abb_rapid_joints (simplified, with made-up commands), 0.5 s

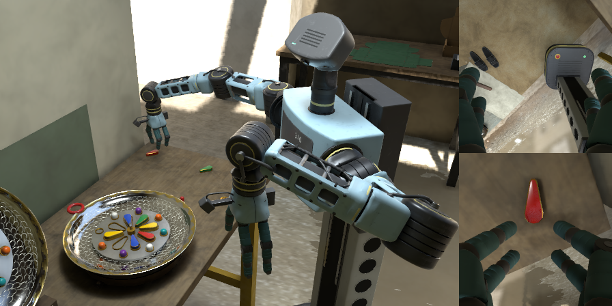R joints 82 72 -103 44 101 -76 43, 408 -661 48, -7 -2 -100, 32 -95 0, 37, tips 18 -27 131, 19 26 131, -19 26 131, -19 -26 131. L joints 161 75 -131 118 118 -107 131, 353 323 334, 0 0 -100, 0 -100 0, 112, tips 19 66 131, 19 -66 131, -19 -66 131, -19 66 131. Torso joints 683. Base. Camera 567 944 919, -24 -83 -50, -96 27 1
T_ROB_R: MoveAbsJ [81.7,71.8,-103.3,44.0,100.7,-76.4,42.9], v10, fine, tool0;
T_ROB_R: g_MoveTo 37.0;
T_ROB_R: Set_thumb [18.4,-26.7,131.2];
T_ROB_R: Set_index [18.6,26.5,131.1];
T_ROB_R: Set_middle [-18.6,26.1,131.0];
T_ROB_R: Set_ring [-18.6,-26.4,131.0];
T_ROB_L: MoveAbsJ [160.9,74.5,-131.4,118.2,117.6,-107.0,131.3], v10, fine, tool0;
T_ROB_L: g_MoveTo 111.7;
T_ROB_L: Set_thumb [18.6,66.1,131.1];
T_ROB_L: Set_index [18.6,-66.1,131.0];
T_ROB_L: Set_middle [-18.6,-66.1,131.0];
T_ROB_L: Set_ring [-18.6,66.1,131.0];
Set_torso [682.8];
Set_base [0.0,0.0,0.0];

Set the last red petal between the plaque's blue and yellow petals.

T_ROB_R: MoveAbsJ [81.5,71.1,-105.1,44.0,102.2,-74.9,43.2], v20, fine, tool0;
T_ROB_R: g_MoveTo 35.4;
T_ROB_R: Set_thumb [18.4,-26.2,131.3];
T_ROB_R: Set_index [18.6,24.5,131.1];
T_ROB_R: Set_middle [-18.6,24.1,131.0];
T_ROB_R: Set_ring [-18.6,-25.4,131.0];
